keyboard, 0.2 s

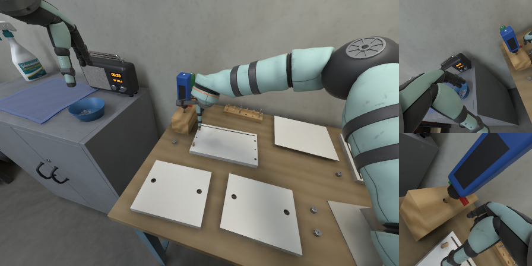R 19 368 492, 0 100 4, 1 -4 100, 60, tips 13 -10 103, 14 89 104, 5 36 65. L -223 123 299, 0 100 0, 24 0 -97, 81, tips 13 10 103, 18 -89 104, 3 -90 105. Base. Head -14 32. Camera 440, 3 68 73, 100 -5 0

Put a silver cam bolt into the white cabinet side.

R> d4 r4 w2 x6 thumb -1 10 1 index -1 -5 1 middle 0 1 0
